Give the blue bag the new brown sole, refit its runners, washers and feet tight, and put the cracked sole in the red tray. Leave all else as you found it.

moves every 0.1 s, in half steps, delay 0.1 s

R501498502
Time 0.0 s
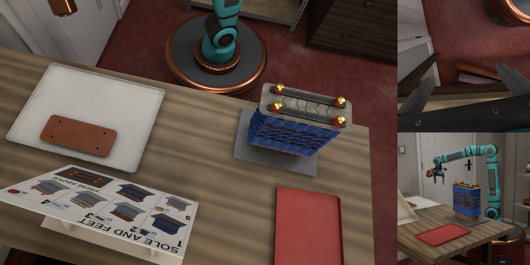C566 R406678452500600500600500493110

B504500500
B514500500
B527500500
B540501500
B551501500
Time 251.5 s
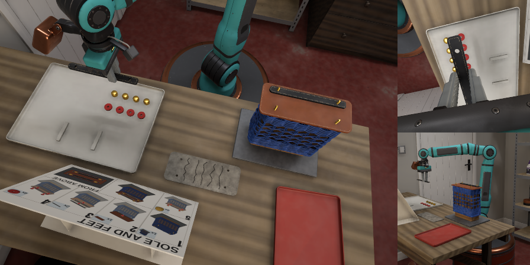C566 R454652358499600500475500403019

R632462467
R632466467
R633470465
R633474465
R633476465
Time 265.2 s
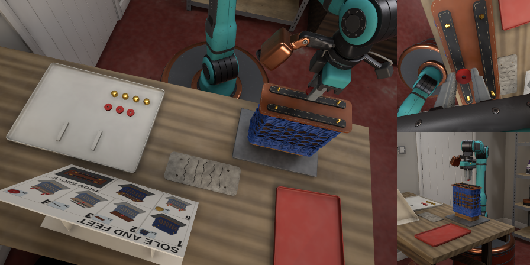C566 R582637338499600500476500403026

R600510486
R572520491
R540516496
R517510498500498498500
hold
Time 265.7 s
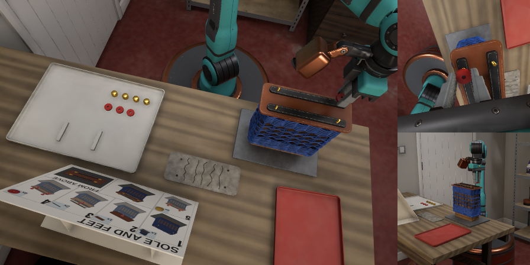C566 R599640336499600500476500403026

hold
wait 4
R497498503
hold
hold
hold
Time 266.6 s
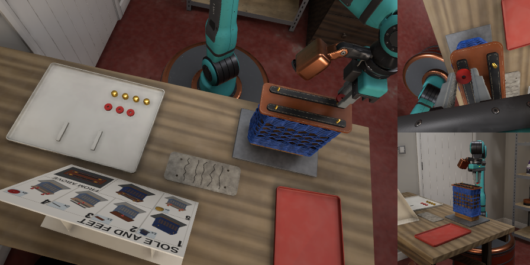C566 R599640336500600500477500403026

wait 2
R500500502
R500504502
R500508502
R500512502
R500512502
R500512502
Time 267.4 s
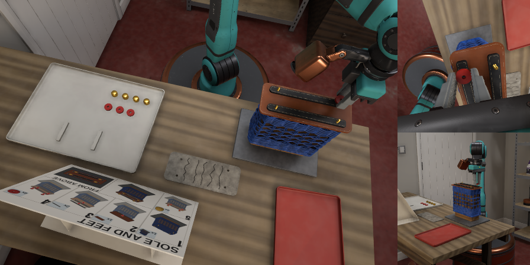C566 R599642336500600500477500403026

R498512501
R498512501
R498508501
R500504502
hold
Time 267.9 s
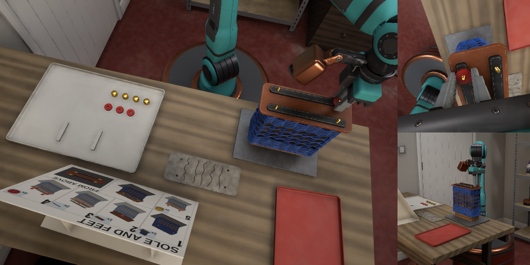C566 R599644335500600500477500403026

hold
R500498502
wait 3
R500498502500500500513
hold
hold
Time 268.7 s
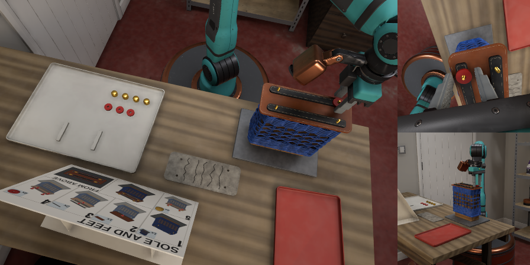C566 R599644335500600500477500403039

hold
R497492503
R491470504498500500500
R478446507
R441446512
R402462519
R372482523
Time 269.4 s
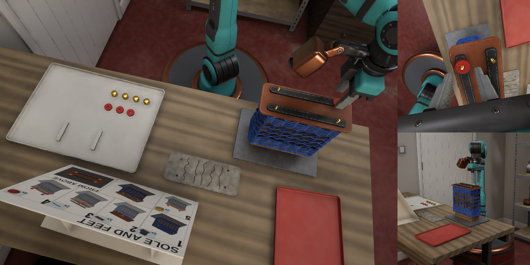C566 R596638336500600500477500403039

R361492527500502500500
R357500526
R357502526
R357504526
R359506526
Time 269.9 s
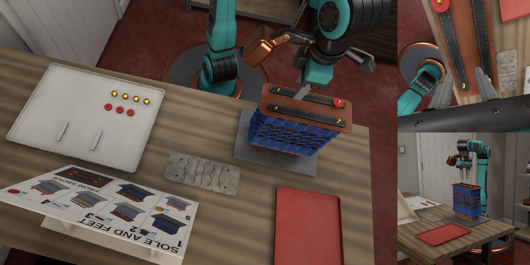C566 R567636340501600500476500403039

R359508526
R359512526
R357514526
R357518526
R360520524
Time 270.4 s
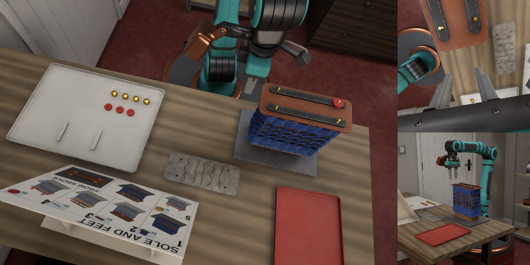C566 R540638345501600500476500403039

R359522526
R361526527
R361530527
R362538525
R364544525
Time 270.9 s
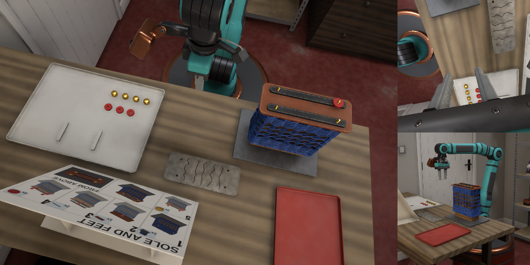C566 R508644350501600500476500403039

R366550524501502502500
R370556525
R374564524
R379574523
R387586521
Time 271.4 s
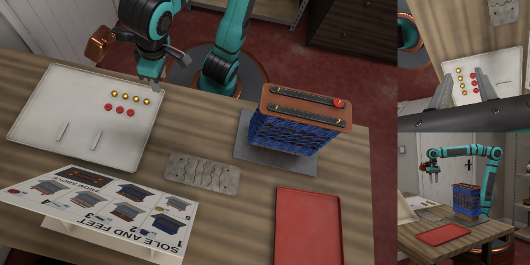C566 R480655354502600500476500403039

R396596519
R409608516
R422618513
R441624512
R458624510500502502500
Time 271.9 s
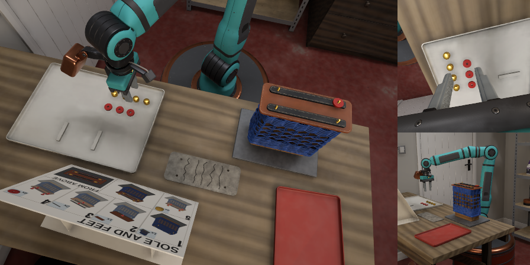C566 R458675357501600500475501403039

R476610506
R486588505
R495554503
R500524502500500502500
hold
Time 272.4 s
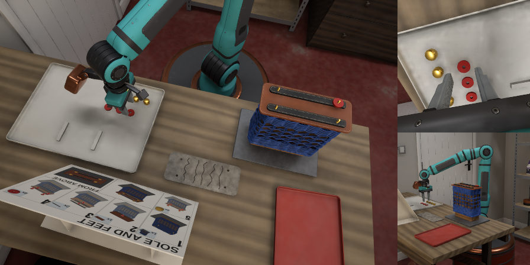C566 R452697358501600500475500403039

hold
hold
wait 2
R504498501
hold
hold
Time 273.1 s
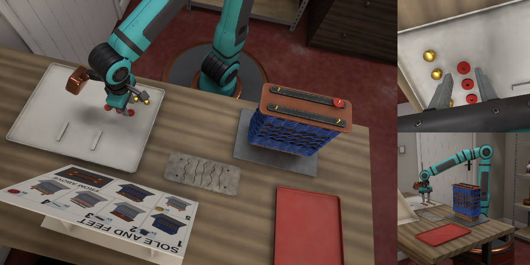C566 R452698358500600500475500403039

hold
R502514500
R502530500
R500540500
R500536502
R501524502
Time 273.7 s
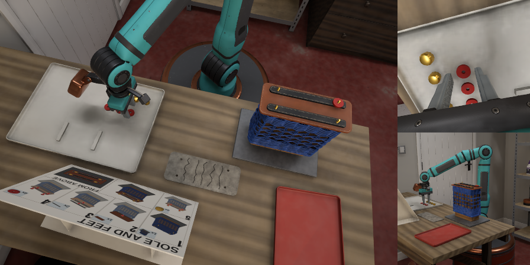C566 R452702358500600500475500403039

hold
hold
hold
R501498502500500500461
hold
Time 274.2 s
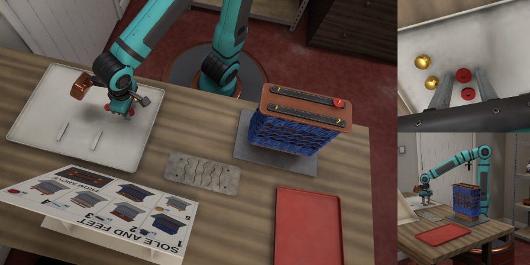C566 R452706358500600500475500403039

hold
hold
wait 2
R504464501
R506430500
R513394497
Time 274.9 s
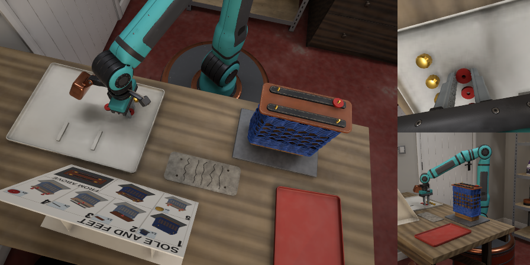C566 R452703358501600500475500403026

R522376495
R537368493
R552368488
R570376485500498500500
R581386481
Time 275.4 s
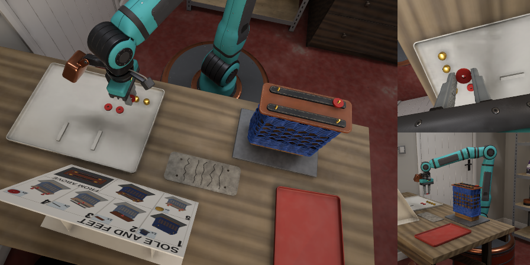C566 R459677356500600500475500403026

R595396476
R603406475
R612416473
R619426470
R625436470
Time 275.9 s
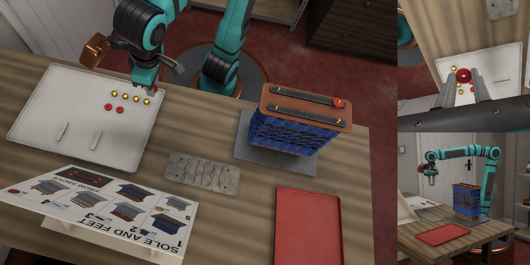C566 R480656351499600500475500403026

R628444466
R632450467
R632456467
R634464466
R636468466
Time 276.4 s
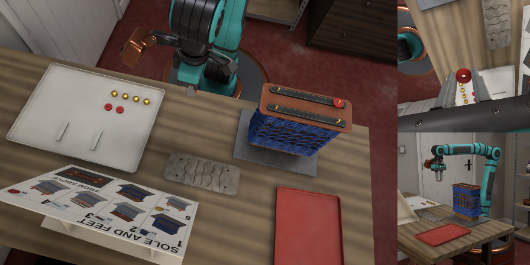C566 R507645344499600500475500403026

R637472464
R639476465
R639480465
R639484465499498498500
R639486465
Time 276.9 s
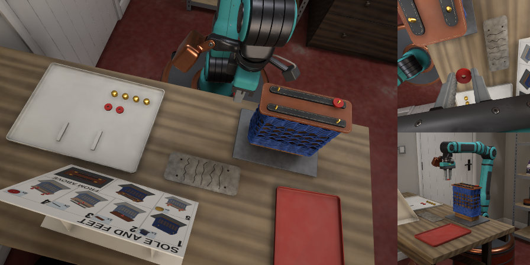C566 R536640337499600500475500403026

R639488465
R639492463
R641494463
R641496463
R641498465
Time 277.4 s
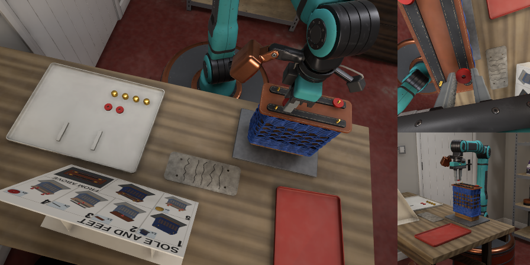C566 R566637330499600500476499403026

R636500466
R628502468
R603510475500498498500
R575518482
R542518490
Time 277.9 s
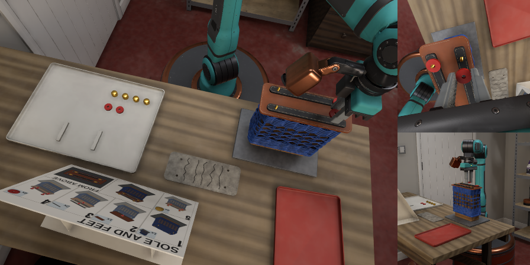C566 R592638323499600500477499403026

R518510494500500498500
R504502499
hold
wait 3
R495498503
hold
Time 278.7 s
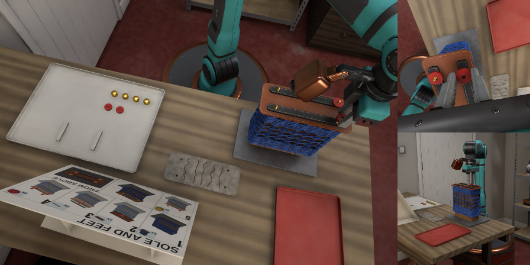C566 R596640322500600500477500403026

hold
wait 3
R500500502
R500504502
R500508502
R500510502
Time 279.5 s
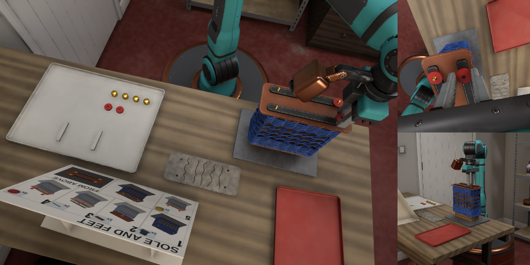C566 R596640322500600500477500403026

R500512502
R500512502
R498512501
R498512501
hold
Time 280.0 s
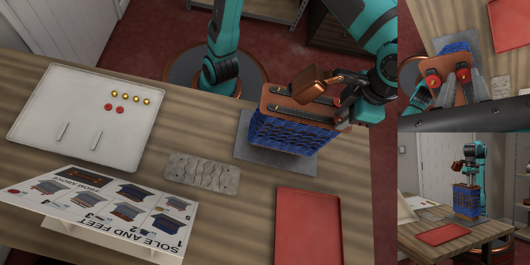C566 R596643322500600500477500403026

hold
hold
R500500502500500500513
hold
hold
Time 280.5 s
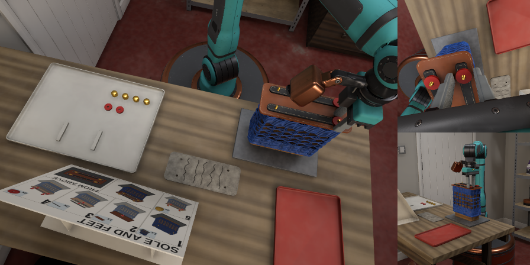C566 R596645322500600500477500403039

hold
R495484505
R488458505
R466442512
R427448521
R391468530
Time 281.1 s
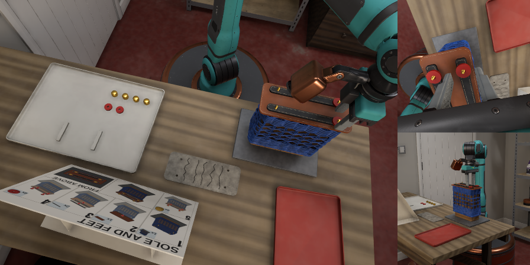C566 R594640322500600500477500403039

R371486536
R367494539
R365500538
R362502539500502502500
R362504539
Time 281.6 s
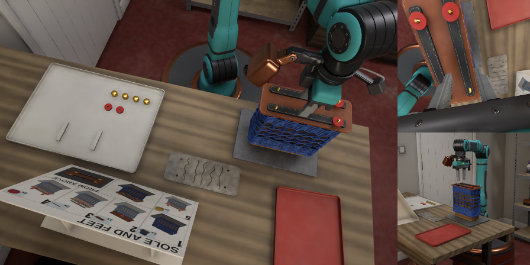C566 R569636329501600500477500403039

R362506539
R365508538
R365510538
R365510538
R365514538
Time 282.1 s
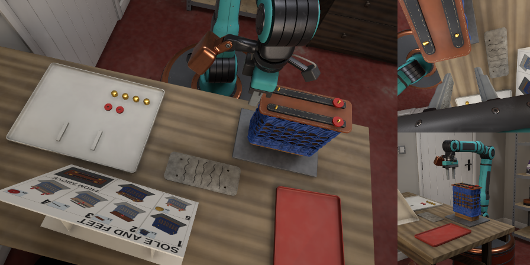C566 R540638336501600500476500403039

R365516538
R365520538
R365524538
R365528536
R367530537
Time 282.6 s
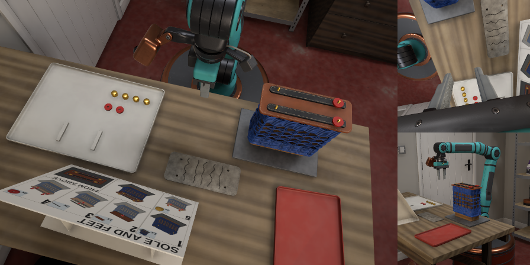C566 R511641343501600500476500403039

R367534537501502502500
R369540537
R369546537
R373552536
R376560535
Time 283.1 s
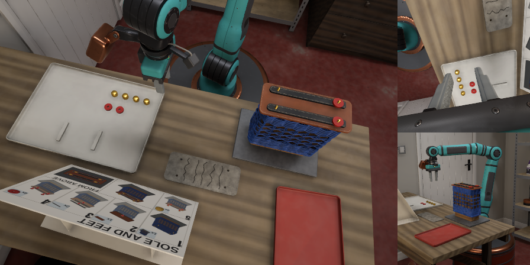C566 R483649350501600500476500403039

R380568534
R386578533
R394586529
R404596527
R417608525
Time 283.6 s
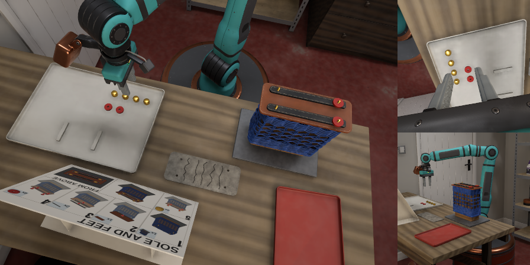C566 R460662356501600500476500403039

R433616520
R451624514500502502500
R467618510
R480600507
R491572504
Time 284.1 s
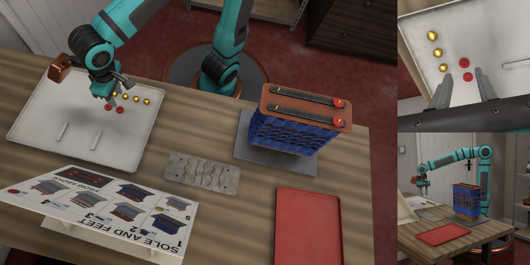C566 R444689360501600500475500403039

R497540503
hold
hold
hold
hold
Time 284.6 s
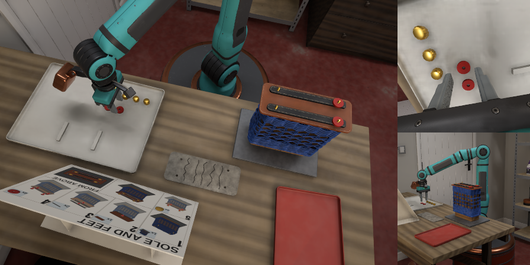C566 R442698361500600500475500403039

hold
R504498501
hold
R504498499
R504496501
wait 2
R502514500
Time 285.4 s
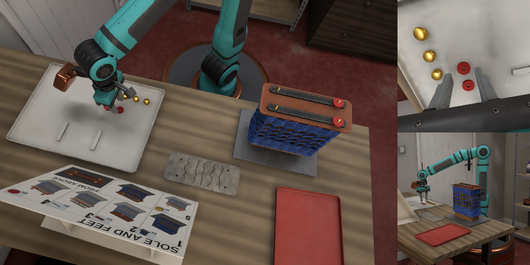C566 R443698361500600500475500403039

R502530500
R502540500
R501536502
R501524502
hold
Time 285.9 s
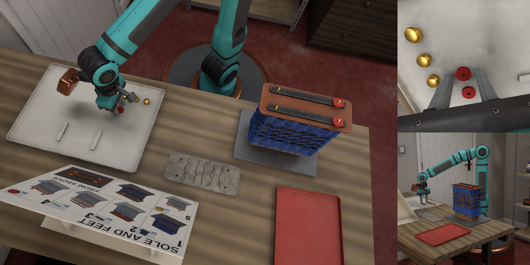C566 R443705361500600500475500403039

hold
hold
R502498500500500500461
hold
hold
hold
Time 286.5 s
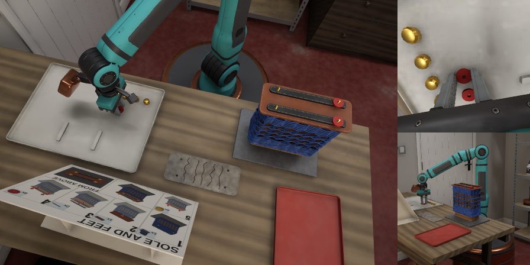C566 R443706361500600500475500403026

hold
R501496502
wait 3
R504466501
R506432501
R512396501
R519378499
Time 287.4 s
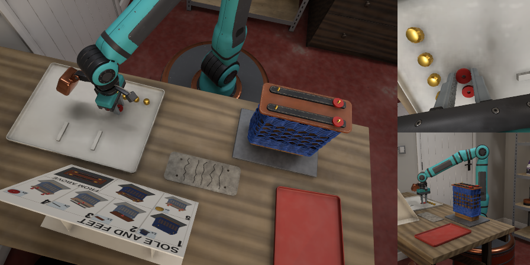C566 R443703361501600500475500403026

R532368496
R545368495500498500500
R559372494
R574380492
R587390489
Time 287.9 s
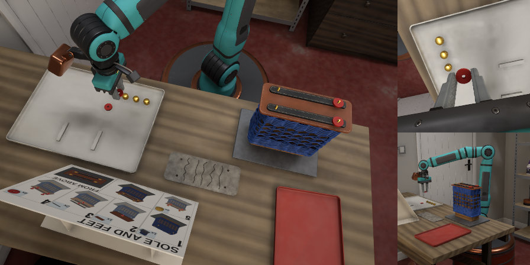C566 R450675360500600500475500403026

R598400488
R609412486
R617422484
R624434484
R628440483
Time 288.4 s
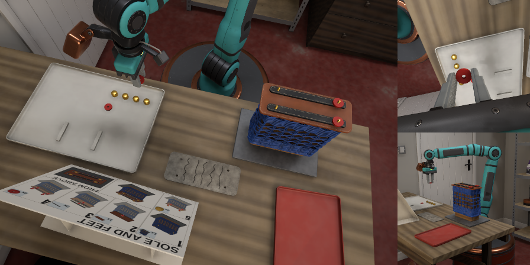C566 R471654357499600500475500403026

R630450483
R632458482
R635464480
R637470481499498498500
R639474481
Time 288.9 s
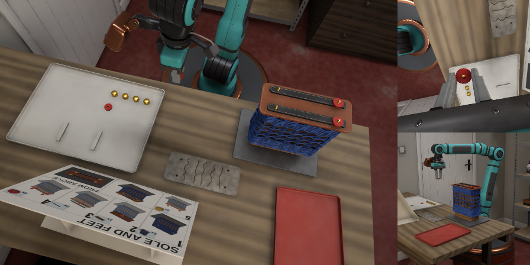C566 R498643353499600500475500403026

R639480481
R639484481
R639488479
R641490480
R641494480
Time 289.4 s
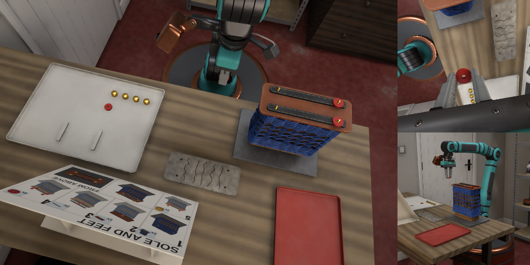C566 R528639349499600500476499403026

R637498481501498496500
R628500483
R607506486
R581512490
R547512495
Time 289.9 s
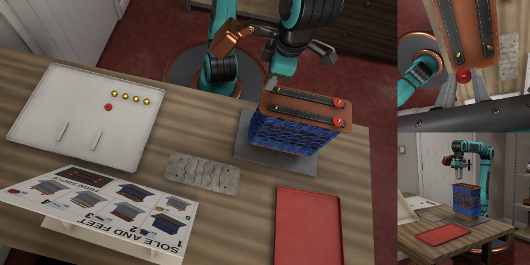C566 R555638345499600500477500403026

hold
R506502500
R502500500
hold
hold
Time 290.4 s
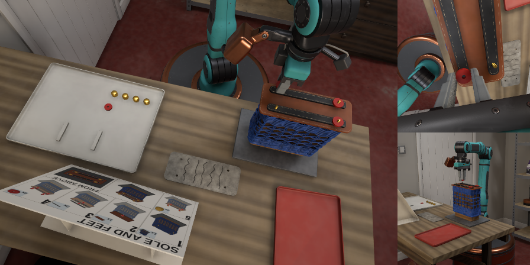C566 R561640345500600500477500403026

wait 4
R497500503
hold
R498504501
R500508502
R500512502
R500512502
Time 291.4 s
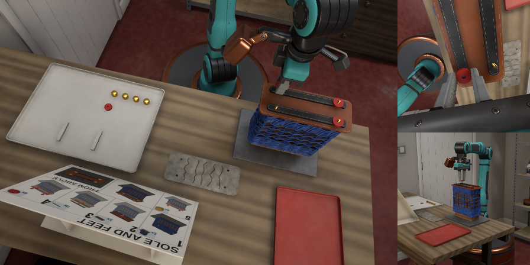C566 R561641345500600500477500403026

R500512502
R500512502
R500514502
R500510502
hold
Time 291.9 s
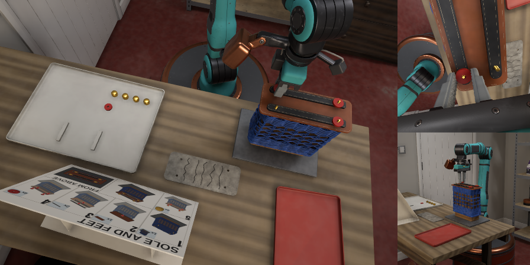C566 R561644345500600500477500403026

hold
R501502502500500500513
hold
hold
hold
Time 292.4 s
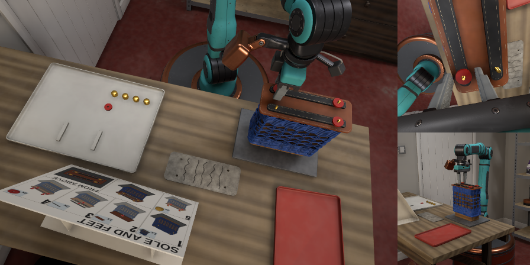C566 R561645345500600500477500403039

R498492501
R493468502
R480444505
R446444511
R407460518
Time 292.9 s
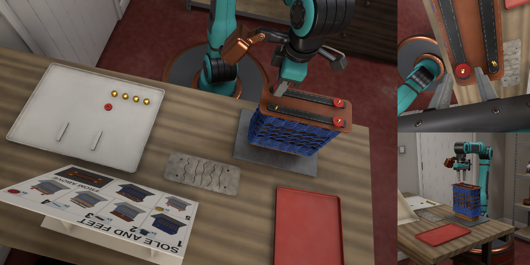C566 R560641345500600500477500403039

R379480521
R368494524
R364502523
R362504525
R362506525499502504500
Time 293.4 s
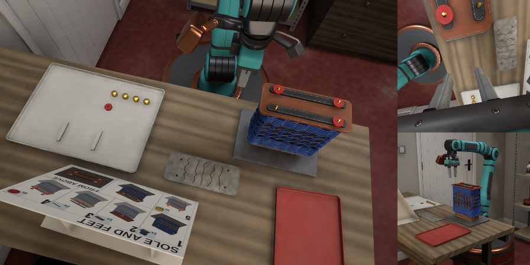C566 R533636349502600500477500403039

R362508525
R362512525
R362516523
R362520523
R364524523
